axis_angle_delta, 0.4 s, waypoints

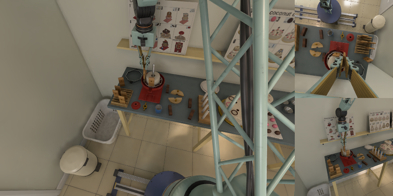R 702 395 299, 0 1 -100, 0 100 1, 9. Base. Camera 51 226 844, 58 13 -81, 22 -97 0

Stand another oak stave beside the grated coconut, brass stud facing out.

position: 4.2 -9.0 0.9; rotation: -0.38 0.45 0.80 0.7; gripper: 0.0
base: 0.0 -0.1 0.0
